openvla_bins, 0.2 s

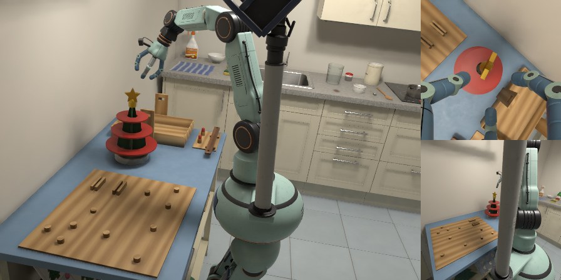R -279 -283 1669, -55 78 30, -6 -39 92, 62, tips 0 -39 147, 34 20 146, -34 19 146. Base. Camera 869, 10 -90 -42

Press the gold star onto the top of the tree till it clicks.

142 105 119 128 128 128 138 128 121 128 134 131 128 122 131 128 128 128 128
